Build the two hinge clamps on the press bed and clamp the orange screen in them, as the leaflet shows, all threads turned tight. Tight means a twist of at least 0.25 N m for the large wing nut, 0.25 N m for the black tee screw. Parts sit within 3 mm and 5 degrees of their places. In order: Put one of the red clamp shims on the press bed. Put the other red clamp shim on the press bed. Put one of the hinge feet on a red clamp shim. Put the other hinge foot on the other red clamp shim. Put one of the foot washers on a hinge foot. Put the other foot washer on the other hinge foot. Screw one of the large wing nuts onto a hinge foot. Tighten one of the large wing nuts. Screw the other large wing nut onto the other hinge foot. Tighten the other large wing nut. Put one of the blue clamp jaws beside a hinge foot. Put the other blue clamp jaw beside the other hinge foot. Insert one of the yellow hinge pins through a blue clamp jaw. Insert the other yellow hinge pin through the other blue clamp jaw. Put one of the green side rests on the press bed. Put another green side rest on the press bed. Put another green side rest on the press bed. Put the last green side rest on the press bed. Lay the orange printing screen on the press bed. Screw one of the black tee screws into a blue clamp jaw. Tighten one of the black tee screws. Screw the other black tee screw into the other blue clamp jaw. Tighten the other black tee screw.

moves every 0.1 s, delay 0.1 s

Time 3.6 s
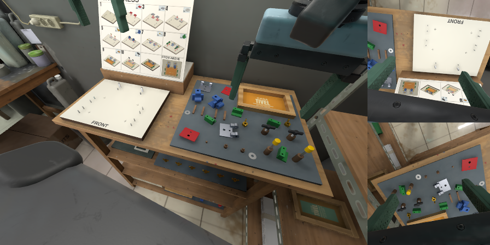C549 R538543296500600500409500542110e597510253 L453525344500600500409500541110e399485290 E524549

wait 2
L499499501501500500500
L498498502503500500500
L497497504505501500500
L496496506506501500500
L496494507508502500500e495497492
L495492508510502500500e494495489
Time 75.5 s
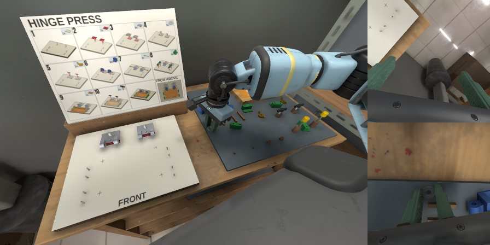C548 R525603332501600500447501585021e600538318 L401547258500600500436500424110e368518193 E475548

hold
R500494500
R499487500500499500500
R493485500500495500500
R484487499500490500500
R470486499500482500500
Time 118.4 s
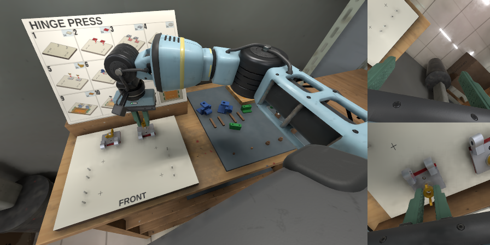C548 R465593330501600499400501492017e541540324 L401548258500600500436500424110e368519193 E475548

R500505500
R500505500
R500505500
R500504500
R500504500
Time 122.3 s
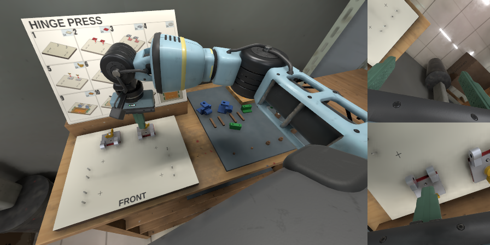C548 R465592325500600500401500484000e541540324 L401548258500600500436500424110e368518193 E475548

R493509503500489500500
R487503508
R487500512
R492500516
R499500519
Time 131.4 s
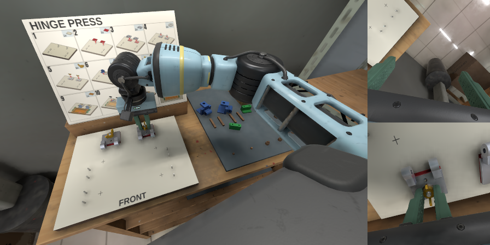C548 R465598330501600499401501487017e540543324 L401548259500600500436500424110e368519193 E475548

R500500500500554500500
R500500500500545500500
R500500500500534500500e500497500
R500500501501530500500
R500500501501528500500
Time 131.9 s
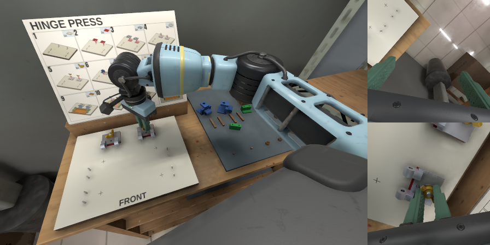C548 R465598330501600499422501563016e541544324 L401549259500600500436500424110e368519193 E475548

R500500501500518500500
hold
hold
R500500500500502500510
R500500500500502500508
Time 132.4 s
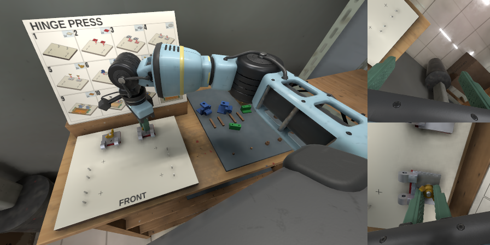C548 R465598330501600500436501577018e541543324 L401549259500600500436500424110e368519193 E475548

hold
hold
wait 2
R500486500
R501473500
R509477501500503500500
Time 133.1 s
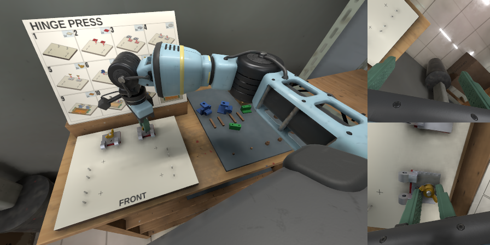C548 R465596330501600500437501578025e541542324 L401549259500600500436500424110e368519193 E475548

R520489503500507500503
R537492507500513500500
R551489510500518500500
R559490512499521500500
R562492513499522500505
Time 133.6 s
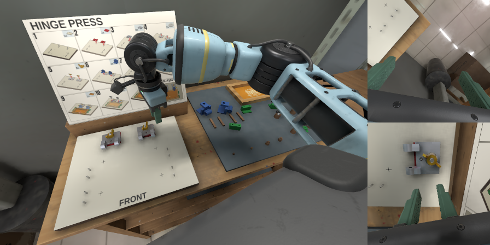C548 R480588333500600500452500588028e555539326 L401549259500600500436500424110e368519193 E475548

R563495516500523499500e560496495
R562498518500523499503
R560500519499522500500
R556501520499520500500
R548503521500518499500
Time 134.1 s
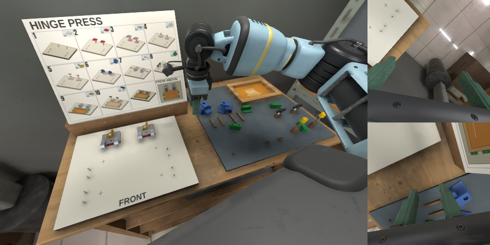C548 R513585341500600500492500600036e586538323 L401548258500600500436500424110e368519193 E475548

R540505522500516499500
R535507523500514500500
R532508523500513500500
R530508523500512499500e515500492
R527507521500511499500
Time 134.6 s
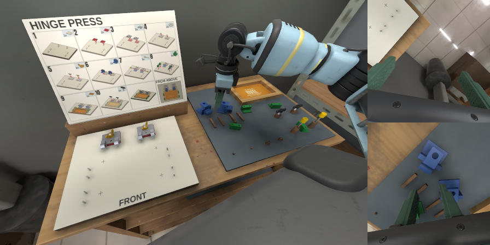C548 R534588353500600499521501598036e601540317 L401548259500600500436500424110e368519193 E475548

R520504516500509500500
R513503510501506500500
R507502505
hold
R500500500500500500500
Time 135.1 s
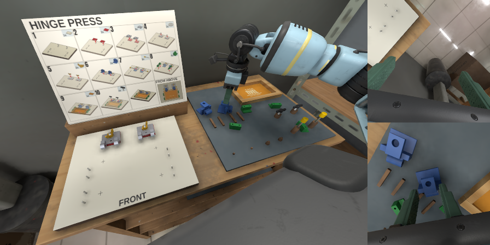C548 R544590360501600500535500594036e605540315 L401548258500600500436500424110e368519193 E475548

hold
hold
R499504500
R499508500
R500512500
R500513500
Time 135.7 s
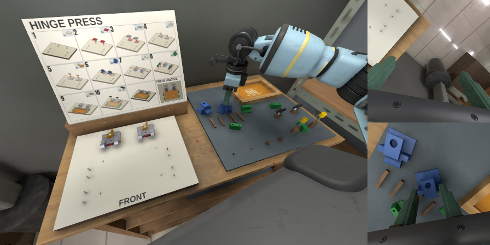C548 R544592360501600500535500594036e605541315 L401548258500600500436500424110e368519193 E475548

R500511500
R500507500
hold
hold
hold
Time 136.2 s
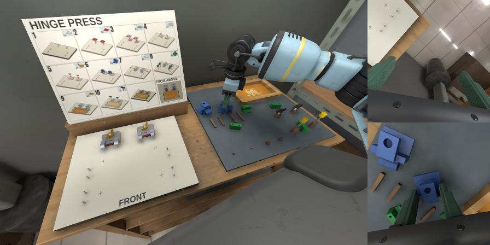C548 R544597360501600500535500594036e605543315 L401548258500600500436500424110e368519193 E475548

R500501500500500500464
hold
R500500500
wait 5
R500493500
R499486499500499500500
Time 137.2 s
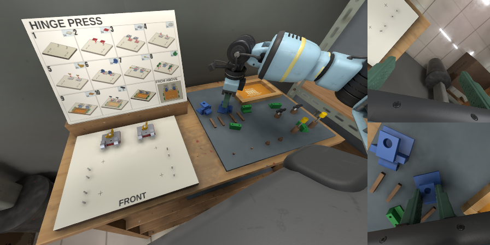C548 R544597360501600500535500594023e605543315 L401548258500600500436500424110e368519193 E475548

R494482496500495500500
R487481492500490500500
R478475486500481500500
R469471481500473500500
R461472476500467500500e477487511
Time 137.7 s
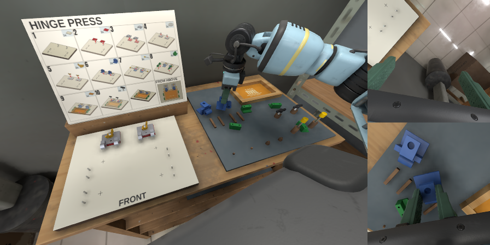C548 R539588357501600500520500598023e603540316 L401548258500600500436500424110e368519193 E475548

R456479473500463500500e472486512
R452487470500459500500
R451492469500457500500
R451495469499457500500
R450495469499457500500
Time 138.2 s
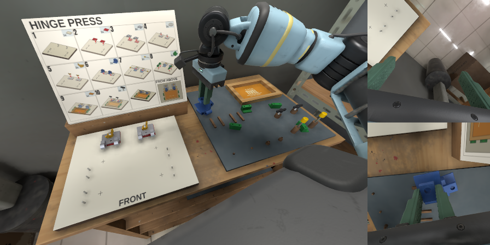C548 R515578342501600500451500587023e588535322 L401548258500600500436500424110e368519193 E475548

R450495468500457500500
R450495468500457500500e456493505
R454497471500460500500
R457501474500463501500
R464509477500468501500
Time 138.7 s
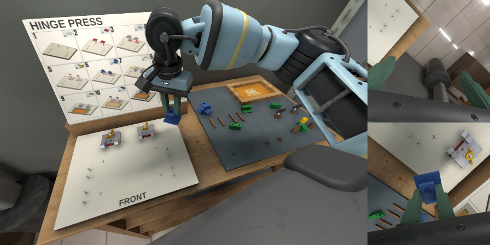C548 R489576326501600500403501526023e564533326 L401549259500600500436500424110e368519193 E475548

R470514481500474500500
R475517484500478500500
R478518486500481500500
R483514490500486500500
R489509494500491500500
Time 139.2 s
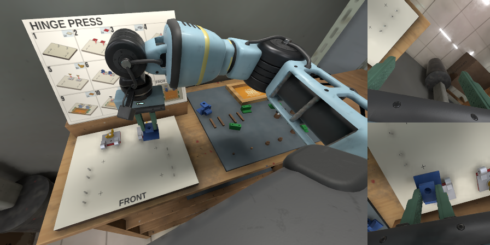C548 R473584316501600500403501478023e548537325 L401549259500600500436500424110e368519193 E475548

R495504497
R499500499500499501500
hold
hold
R500500500
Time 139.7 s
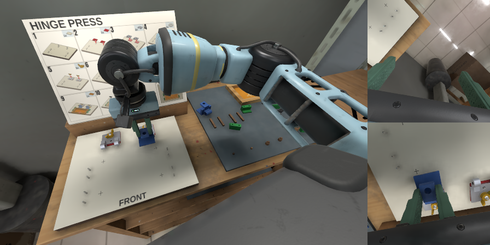C548 R470586315501600500405500470023e545539325 L401549259500600500436500424110e368519193 E475548

R500501500
R500503500
R500503500
R500503500
R500504500
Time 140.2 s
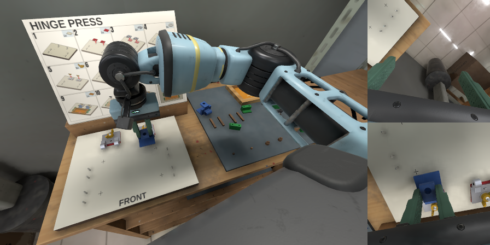C548 R470587315500600500405500470023e545539325 L401549259500600500436500424110e368519193 E475548

R500505500
R500505500
R500505500
R500505500
R500505500
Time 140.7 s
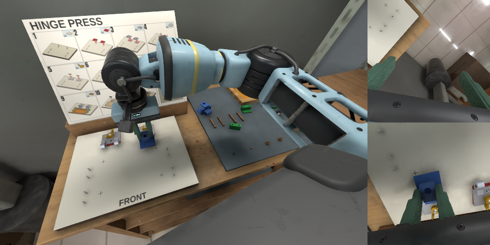C548 R470590315501600500405500470023e545541325 L401549259500600500436500424110e368519193 E475548

R500505500
R500504500
R500503500
R500502500
R500501500
